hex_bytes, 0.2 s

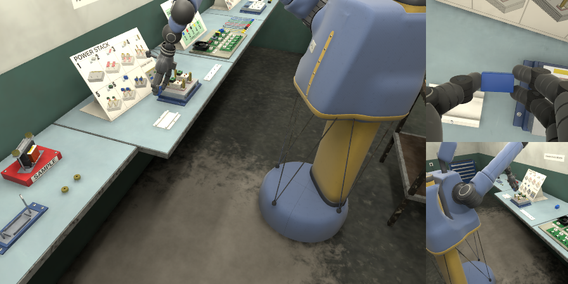R -228 652 1174, -30 95 8, 23 -1 97, 36, tips 0 -29 176, 15 29 178, -15 29 178. Base. Camera 1579, 2 63 77, 100 -3 0

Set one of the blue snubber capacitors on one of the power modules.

774A166CD7E680386EDCD8007F080F80080C80D80080C80D800800800
